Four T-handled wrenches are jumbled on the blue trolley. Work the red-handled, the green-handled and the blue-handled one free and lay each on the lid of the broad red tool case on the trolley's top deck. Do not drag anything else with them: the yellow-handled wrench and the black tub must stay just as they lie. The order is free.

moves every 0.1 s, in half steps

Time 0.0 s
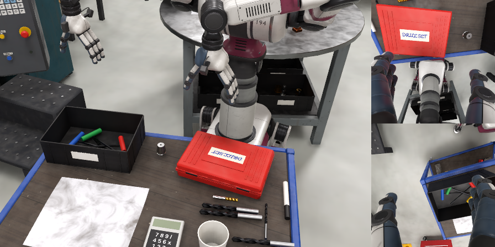C539 R406660545500600500592500461126t500425645i523574647m500574647r477574647e481577538 L517660483500600500408500539126t500576645i523426647m500426647r477426647e595585486

Rt500501500i500499500m500499500r500499500
R500500497t500509500i500491500m500491500r500491500 L509494495
R500500490t500512500i500488500m500488500r500488500 L525482490
R502500486t500511499i500489499m500489499r500489499 L546468481
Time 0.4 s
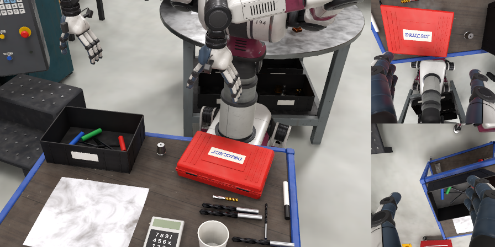C539 R406660543500600500592500461112t500434646i523563647m500563647r477563647e481577538 L520657482500600500408500539126t500576645i523426647m500426647r477426647e597584486

R503500485t500508499i500490499m500490499r500490499 L563456473
R503500485t500507500i500489500m500489500r500489500 L572450469
R502500486t500506500i500488500m500488500r500488500 L575448469
R500500487t500507500i500488500m500488500r500488500 L574448468
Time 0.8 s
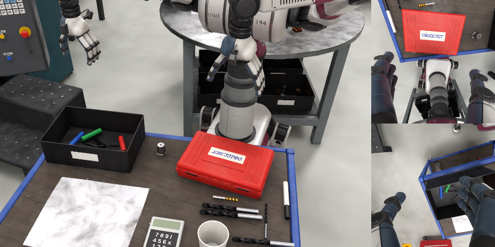C539 R406660540500600500592500461091t500442645i523550647m500550647r477550647e482578537 L536646475499600500408499538126t500576645i523426647m500426647r477426647e613581487

R500500487t500507500i500488500m500488500r500488500 L574448468
R502500486t500508499i500488500m500488500r500488500 L574448468
R502500486t500509499i500488500m500488500r500488500 L575450469
R502500486t500510500i500488500m500488500r500488500 L575450469
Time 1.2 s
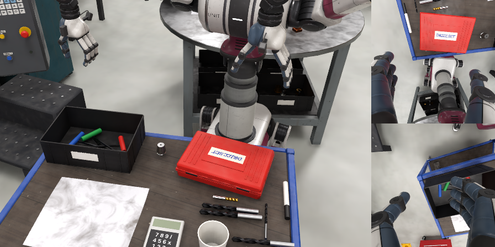C539 R406660538500600500592500461072t500449645i523538647m500538647r477538647e483579536 L550636469499600500408499539126t500576645i523426647m500426647r477426647e628581489

R502500486t500511500i500488500m500488500r500488500 L574448468
R502500486t500511500i500489500m500489500r500489500 L574448468
R502500486t500511500i500495500m500495500r500495500 L574448468
R502500486t500512500i500495500m500495500r500495500 L572450469
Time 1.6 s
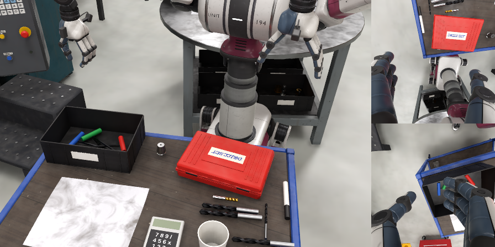C539 R407660534500600500592500461047t500462645i523526647m500526647r477526647e483580536 L568624462499600500408499539126t500576645i523426647m500426647r477426647e639581493

R500500484t500512500 L572448469
R499500486t500512500i500498500m500498500r500498500 L565454472
R502500486t500506499i500496499m500496499r500496499 L550466479
R501500489t500503500i500499500m500499500r500499500 L529480488
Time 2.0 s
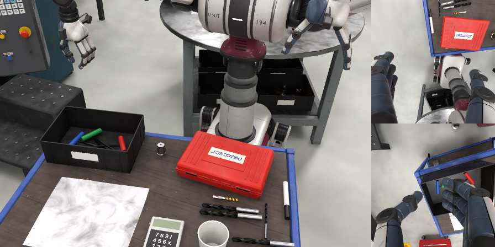C539 R407660531500600500592500461032t500473645i523522646m500522646r477522646e484581535 L581615457499600500408499539126t500576645i523426647m500426647r477426647e645581496

Rt500505499i500498500m500498500r500498500 L511492494
Rt500510497i500496499m500496499r500496499
Rt500502500i500501500m500501500r500501500
hold
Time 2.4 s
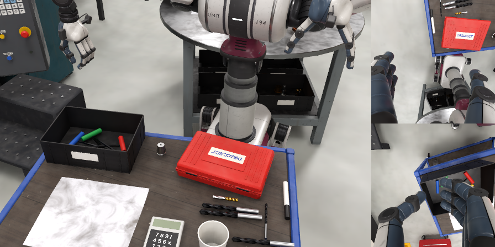C539 R407660531500600500592500461025t500478644i523521646m500521646r477521646e484581535 L581615456500600500408500539126t500576645i523426647m500426647r477426647e646581496

R500502500
R498506497497504500500
R494514492492512499500e488494507
R490522487486520498500e478488514
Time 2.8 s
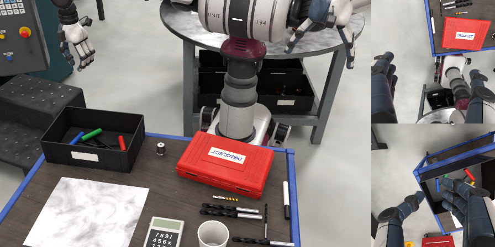C539 R406662529500600496590498456029t500476645i523523646m500523646r477523646e482581535 L581615456500600500408500539126t500576645i523426647m500426647r477426647e646581496

R486528483480528498500e472488517
R484534477475536494500e465488520
R484540470471546492500e454484529
R482544464466556489500e449482535
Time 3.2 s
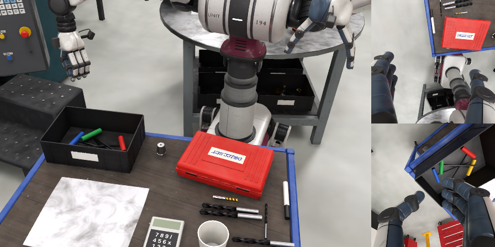C539 R403670523501597477572483433029t500476645i523523646m500523646r477523646e475578540 L581615456500600500408500539126t500576645i523426647m500426647r477426647e646581496

R482542458462564484500e441482541
R483542455461574477500e436484548
R485538451459584471500e433484557
R488534449458594462500e429486566
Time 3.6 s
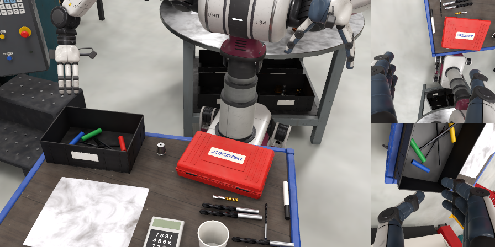C539 R399678512497587450520452415029t500476645i523523646m500523646r477523646e461575549 L581615456500600500408500539126t500576645i523426647m500426647r477426647e646581496

R492526448457600452500e426490574
R497520451459606441500e425496582
R510516454462610428500e422504589
R523508454465610416500e424510595
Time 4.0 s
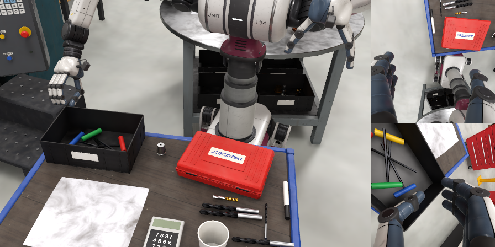C539 R400683501487573433434443451029t500476645i523523646m500523646r477523646e445575566 L581615456500600500408500539126t500576645i523426647m500426647r477426647e646581496

R541498455469606405500e425522599
R562490456476594402500e431532597
R581484457488570410500e436544591
R590478460503530436500
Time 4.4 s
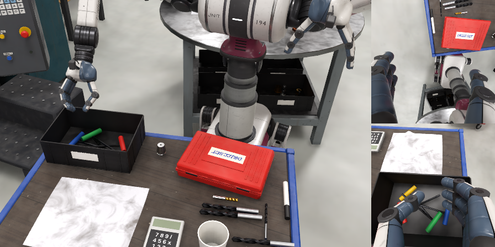C539 R414680492494572431400501510029t500476645i523523646m500523646r477523646e431581585 L581615456500600500408500539126t500576645i523426647m500426647r477426647e646581496

R588480469516482478500
R564486481518446516500e461556528
R537498492518428539500
R516504498516420546500
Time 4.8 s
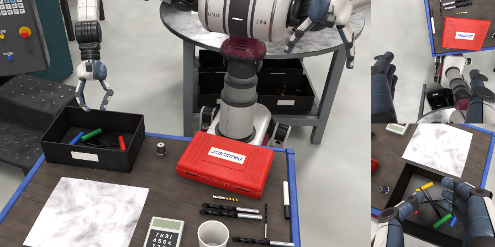C539 R426678489507580441403492478029t500476645i523523646m500523646r477523646e423591592 L581615456500600500408500539126t500576645i523426647m500426647r477426647e646581496

R504506502514420547500e480544498
R497504505511422547500e486534496
R492504509512424544500e488532497
R486502511512426541500e489530496
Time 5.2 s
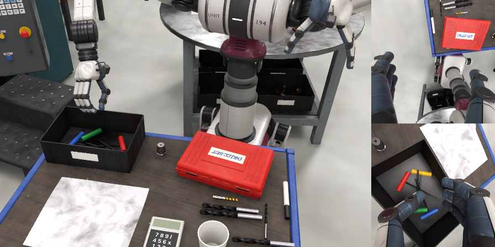C539 R426679490509588454438468428030t500476645i523523646m500523646r477523646e420599591 L581615456500600500408500539126t500576645i523426647m500426647r477426647e646581496

R481502515512428539500e491528495
R478498514513430536500e492524496
R478496517513434530500e492526496
R476496519514438527500e493524498
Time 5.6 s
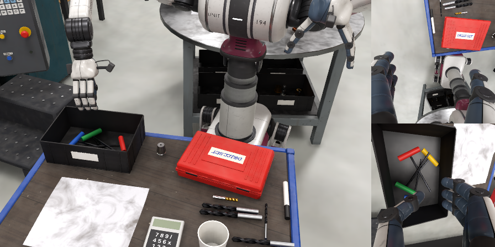C539 R421679494505594468498468405030t500476645i523523646m500523646r477523646e418605590 L581615456500600500408500539126t500576645i523426647m500426647r477426647e646581496

R475498520513442523500e494520499
R475496520513446520500e494520502
R474494523512450519500e495516504
R477494523511454514500e495516504
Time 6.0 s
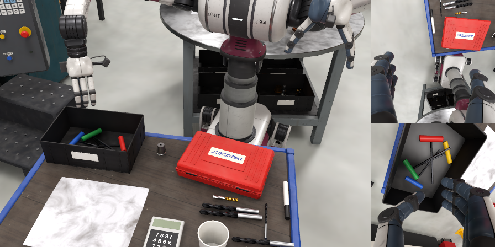C539 R415678499502597478539479411030t500476645i523523646m500523646r477523646e416609591 L581615456500600500408500539126t500576645i523426647m500426647r477426647e646581496

R479494519510460513500e496514501
R481496518510466510500e494514499
R482494519509470508500e497510500
R485496517508474507500e500510500
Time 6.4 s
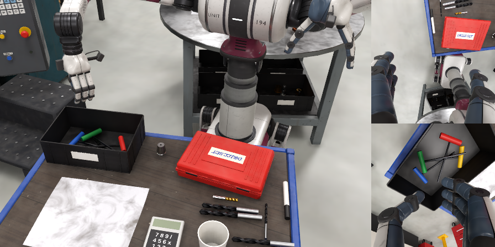C539 R411677503500599484560487421030t500476645i523523646m500523646r477523646e415612591 L581615456500600500408500539126t500576645i523426647m500426647r477426647e646581496

R489496511507480505500e500506500
R492498509505486503500e500502500
R493498508504490502500e500504500
hold
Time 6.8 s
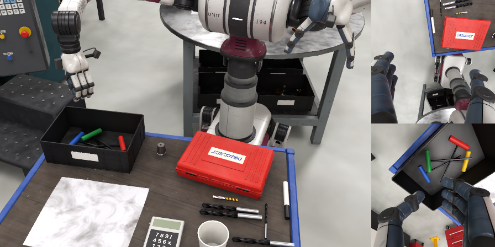C539 R409676505499599488570492429030t500476645i523523646m500523646r477523646e415613592 L581615456500600500408500539126t500576645i523426647m500426647r477426647e646581496

hold
hold
R501500502
hold
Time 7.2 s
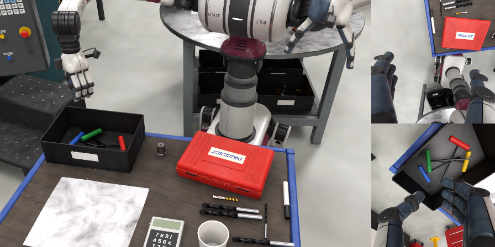C539 R409676505499599488570492429030t500476645i523523646m500523646r477523646e415613592 L581615456500600500408500539126t500576645i523426647m500426647r477426647e646581496

R500512500
R501536502
R502562503502498499500
R504580505
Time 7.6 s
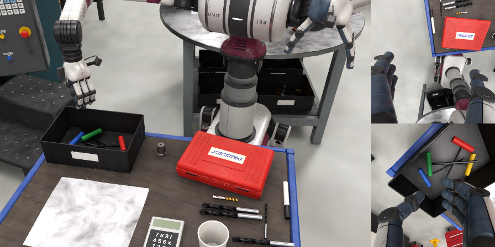C539 R410686506500599489570492429030t500476645i523523646m500523646r477523646e415615591 L581615456500600500408500539126t500576645i523426647m500426647r477426647e646581496

R505586503502498499500
R504584505
R501574502e498530491
R501564502502500499500
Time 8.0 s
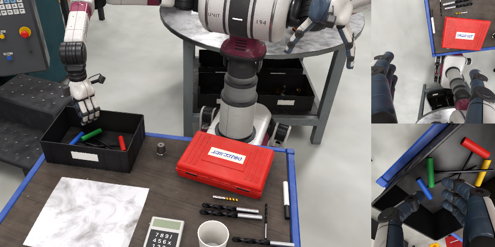C539 R410703506501599490571492430030t500476645i523523646m500523646r477523646e415621589 L581615456500600500408500539126t500576645i523426647m500426647r477426647e646581496

R501554502
R500544500
R500532500
R500516500
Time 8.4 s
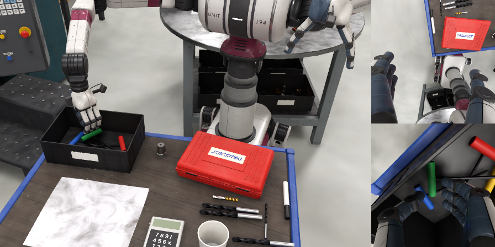C539 R411712507501600491571493430030t500476645i523523646m500523646r477523646e415624586 L581615456500600500408500539126t500576645i523426647m500426647r477426647e646581496

hold
hold
R499516498t500502500i500498500m500498500r500498500
R498532497i500499500m500499500r500499500
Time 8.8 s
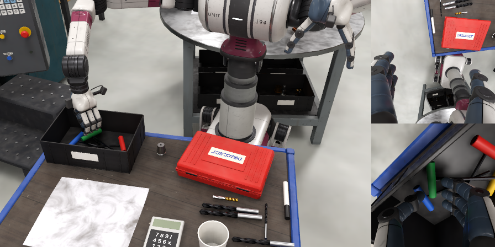C539 R410714506501600491571493430028t500476645i523522646m500522646r477522646e415625585 L581615456500600500408500539126t500576645i523426647m500426647r477426647e646581496

R499538498502500499500t500506498i500497499m500497499r500497499
R498534501t500501500i500499500m500499500r500499500
R500526500t500505499i500497500m500497500r500497500
R500518500t500500501i500501501m500501501r500501501
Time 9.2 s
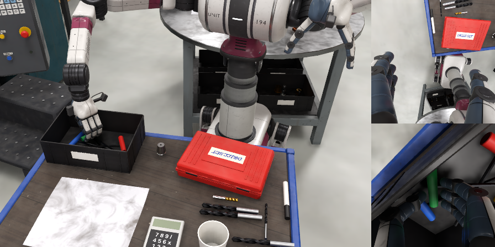C539 R410721506502600491571493430023t500480644i523520646m500520646r477520646e415627583 L581615456500600500408500539126t500576645i523426647m500426647r477426647e646581496

R500510500t500504499i500498500m500498500r500498500
Rt500498501i500500501m500500501r500500501
Rt500497501
Rt500501501i500496500m500496500r500496500
Rt500503501i500494500m500494500r500495500
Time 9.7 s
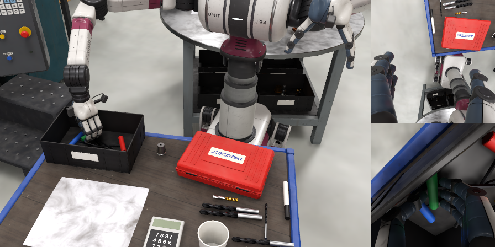C539 R410721506502600491571493430020t500481644i523519647m500519647r477518647e415628582 L581615456500600500408500539126t500576645i523426647m500426647r477426647e646581496

Ri500494500m500494500r500494500
Rt500504500i500494500m500494500r500495500
Rt500501500i500499500m500499500r500499500
Rt500506498i500497499m500497499r500498499
Rt500511496i500496498m500495498r500496498
Rt500513494i500494497m500494497r500494497
Ri500494497m500494497
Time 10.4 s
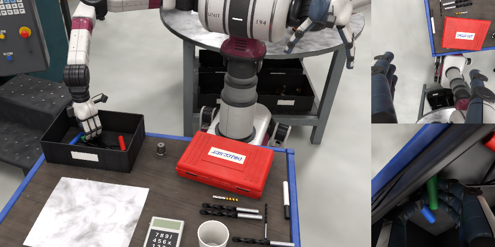C539 R410721506502600491571493429013t500484645i523514647m500514647r477515646e415628582 L581615456500600500408500539126t500576645i523426647m500426647r477426647e646581496

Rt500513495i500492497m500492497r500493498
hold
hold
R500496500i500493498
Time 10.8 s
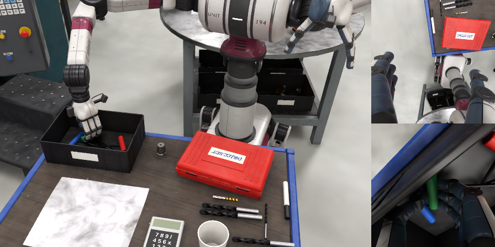C539 R410721506502600491571493430013t500484645i523514646m500514647r477514647e415628582 L581615456500600500408500539126t500576645i523426647m500426647r477426647e646581496

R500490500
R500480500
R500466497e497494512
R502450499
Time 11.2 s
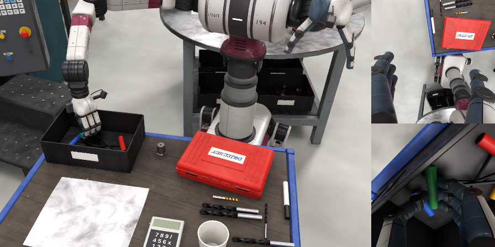C539 R410716506501600491571493430012t500484644i523514647m500514647r477514647e415627584 L581615456500600500408500539126t500576645i523426647m500426647r477426647e646581496

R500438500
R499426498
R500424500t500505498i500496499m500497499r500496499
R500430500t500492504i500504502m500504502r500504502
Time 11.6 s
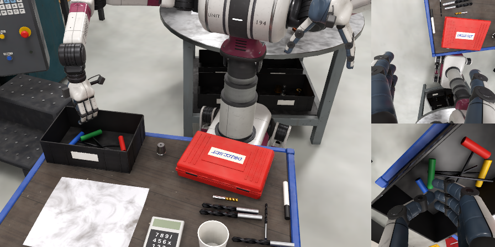C539 R410700506501600491571492430000t500494641i523507644m500509645r477507644e415621587 L581615456500600500408500539126t500576645i523426647m500426647r477426647e646581496

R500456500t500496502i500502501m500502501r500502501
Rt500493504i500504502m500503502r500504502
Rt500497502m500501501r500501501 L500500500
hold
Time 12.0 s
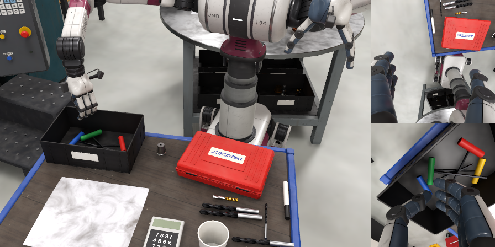C539 R410696506502600491571493430006t500488645i523511646m500512647r477511647e415619588 L581615456500600500408500539126t500576645i523426647m500426647r477426647e646581496

R500500500t500490500i500510500m500509500r500509500 L500500500
Rt500487500i500513500m500512500r500512500
Rr500511500
hold
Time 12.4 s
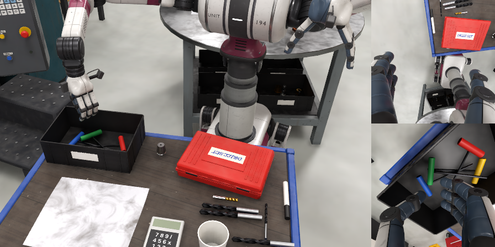C539 R410696506502600491571493429027t500477645i523522647m500522647r477522647e415619588 L581615456500600500408500539126t500576645i523426647m500426647r477426647e646581496

hold
hold
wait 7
R499524498500508500500
R496548495499516498500
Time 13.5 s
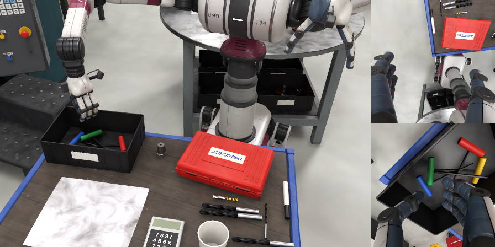C539 R410698506501600491569493428031t500475645i523524647m500524647r477523647e415619588 L581615456500600500408500539126t500576645i523426647m500426647r477426647e646581496

R496556495500518497500
R499552498502518499500
R500544500
R500534500
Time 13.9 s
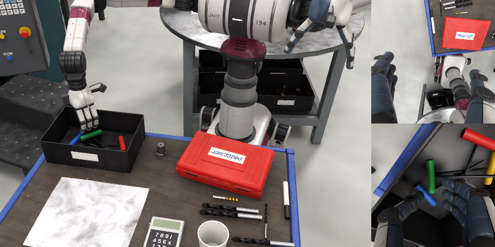C539 R410709505501600492560493420031t500475645i523524647m500524647r477523647e415623584 L581615456500600500408500539126t500576645i523426647m500426647r477426647e646581496

R500520500
hold
R500500500
hold
R500504500t500503500i500497500m500497500r500497500
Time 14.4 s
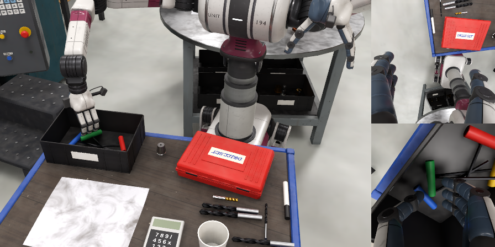C539 R410712505501600491560492420031t500475645i523524647m500524647r477523647e415623584 L581615456500600500408500539126t500576645i523426647m500426647r477426647e646581496

R500518500499502498500t500503499i500498499m500498499r500498499
R501532502500502497500t500503500i500497500m500497500r500498500
R501538502t500504499m500498499r500498499e501522492
R500534500t500501500m500499500r500499500
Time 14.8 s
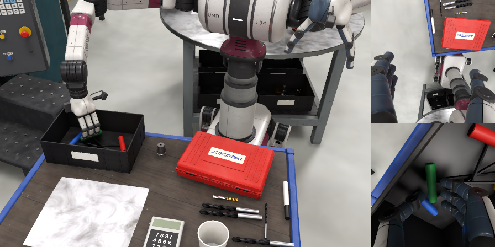C539 R410718505503600492559492420025t500478644i523521646m500521646r477521646e416626582 L581615456500600500408500539126t500576645i523426647m500426647r477426647e646581496

R498526501t500503500i500499500m500498500r500498500
R500518500500500500500t500499501m500500501r500500501
R500510500
hold
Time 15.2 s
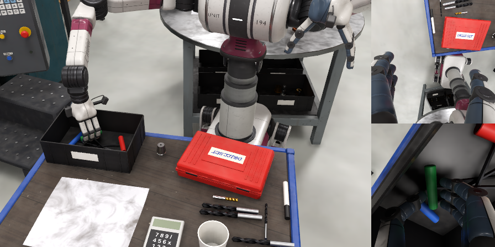C539 R410721505503600492559492420023t500479645i523520646m500520647r477519646e416628581 L582615456500600500408500539126t500576645i523426647m500426647r477426647e646581496

hold
Rt500503500i500496500m500495499r500497500
Rt500504500i500495500m500494499r500496500
Rt500505500
Rt500505500i500495500m500495500
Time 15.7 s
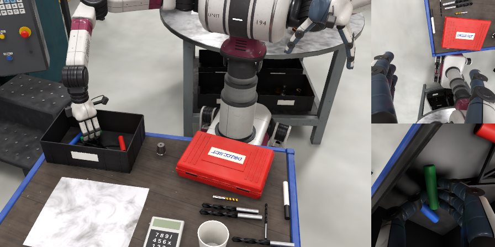C539 R410721505503600491559491420016t500482645i523516647m500516646r477517646e416628581 L581615456500600500408500539126t500576645i523426647m500426647r477426647e646581496

Rt500499500i500495500m500496500r500496500
Rt500499500m500501500r500496501
Ri500500499
Ri500501500r500496501
Rt500504499i500498500m500498500r500499500
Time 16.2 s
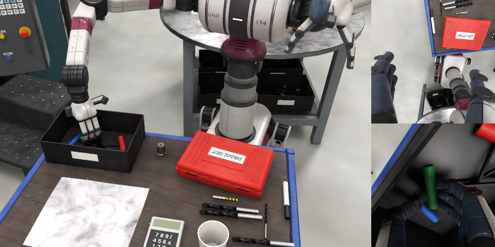C539 R410721505503600491559491420017t500481645i523514646m500516646r477515647e416628581 L582615456500600500408500539126t500576645i523426647m500426647r477426647e646581496

Rt500509497i500495499m500495499r500497499
Rt500513495i500492498m500492498r500495498
Rt500513495i500493497r500493497
Ri500493497
Rm500494498
hold
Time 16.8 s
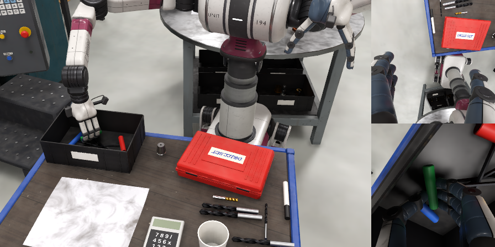C539 R410721505503600491559491420013t500483645i523512647m500514646r477515646e416628581 L581615456500600500408500539126t500576645i523426647m500426647r477426647e646581496

Ri500493498
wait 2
R498500501
R498496501
R498484501
R500468500
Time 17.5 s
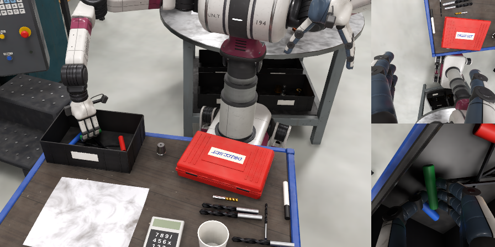C539 R410719506503600492559492420013t500483645i523513647m500514646r477515646e416627582 L581615456500600500408500539126t500576645i523426647m500426647r477426647e646581496

R500450500
R500436500
R500428500
R502426499e498480517
